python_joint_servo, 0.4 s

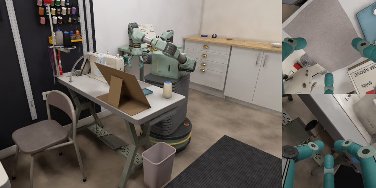R joints 14 146 -125 126 27 87 67, 71 -515 806, 83 7 -55, 18 -97 14, 21, tips 0 -18 146, 16 9 147, -16 9 147. L joints 119 -4 -78 78 -110 131 114, 384 -109 938, 0 0 -100, 31 95 0, 85, tips 0 50 146, 43 -25 147, -44 -25 146. Torso joints 88. Base. Camera 1755 817 1384, -77 -50 -39, -55 84 1
right.servo_j([0.238, 2.545, -2.184, 2.190, 0.470, 1.525, 1.162])
right.gripper.move(0.021)
right.move_thumb(0.000, -0.018, 0.146)
right.move_index(0.016, 0.009, 0.147)
right.move_middle(-0.016, 0.009, 0.147)
left.servo_j([2.085, -0.076, -1.365, 1.368, -1.914, 2.280, 1.988])
left.gripper.move(0.085)
left.move_thumb(0.000, 0.050, 0.146)
left.move_index(0.043, -0.025, 0.147)
left.move_middle(-0.044, -0.025, 0.146)
torso.move(0.088)
base.move(0.000, 0.000, 0.000)

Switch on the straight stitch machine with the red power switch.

right.servo_j([0.242, 2.540, -2.183, 2.192, 0.476, 1.517, 1.161])
right.move_index(0.016, 0.010, 0.147)
left.servo_j([2.082, -0.075, -1.366, 1.372, -1.912, 2.276, 1.993])
left.move_thumb(0.000, 0.051, 0.146)
torso.move(0.046)
